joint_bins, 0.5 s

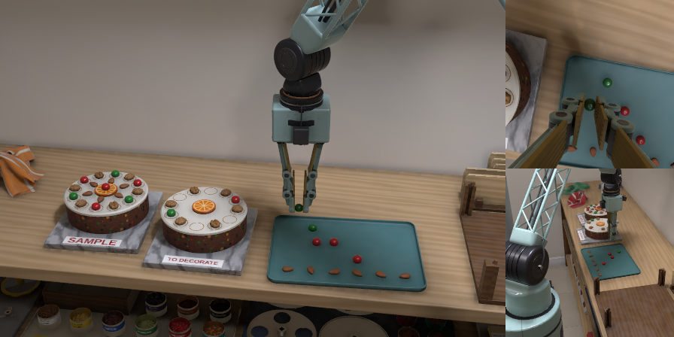R joints -51 40 107 -1 33 48, 499 575 101, 1 -1 -100, 8 -100 1, 17. Torso joints 157. Camera -780 504 883, 87 12 -48, 13 -99 0

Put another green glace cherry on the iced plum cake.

105 134 95 128 155 211 20 128
